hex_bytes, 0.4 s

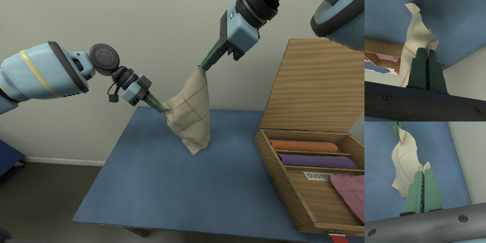R 65 101 340, -45 80 40, 16 -36 92, 2. L -81 260 364, 66 75 -5, 8 0 100, 2. Base. Head 5 42. Camera 450, 0 67 74, 100 0 0

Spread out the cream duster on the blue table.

7457347A58AA7BEB4EFFF7BD7227647F89587F5FFB800800800800800
